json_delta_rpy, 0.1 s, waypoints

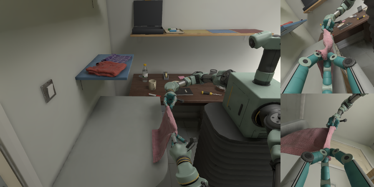R 393 -173 967, 7 99 -9, 21 7 98, 0, tips 0 0 145, 1 9 149, -12 0 149. L 395 90 967, 7 -99 -8, -100 -7 0, 0, tips 0 7 148, 9 -6 149, -6 -3 149. Base. Camera 521 699 1543, 7 -88 -48, -100 -7 -2

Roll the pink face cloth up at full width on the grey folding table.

{"right": {"position": {"x": 16.4, "y": 3.9, "z": 27.7}, "rotation": {"roll": -0.7, "pitch": -8.1, "yaw": 1.6}, "grip": 0.21, "thumb": {"thumb_x": 0.0, "thumb_y": 17.7, "thumb_z": -12.1}, "index": {"index_x": -25.3, "index_y": -22.9, "index_z": -23.3}, "middle": {"middle_x": 31.6, "middle_y": -10.6, "middle_z": -21.8}}, "left": {"position": {"x": 16.3, "y": 3.9, "z": 27.7}, "rotation": {"roll": -0.1, "pitch": -0.1, "yaw": 0.6}, "grip": 0.13, "thumb": {"thumb_x": 0.0, "thumb_y": -19.6, "thumb_z": -11.5}, "index": {"index_x": -25.2, "index_y": 15.4, "index_z": -17.6}, "middle": {"middle_x": 23.6, "middle_y": 13.6, "middle_z": -17.6}}, "base": {"forward": 0.1, "left": -0.2, "turn_left": 0.0}}
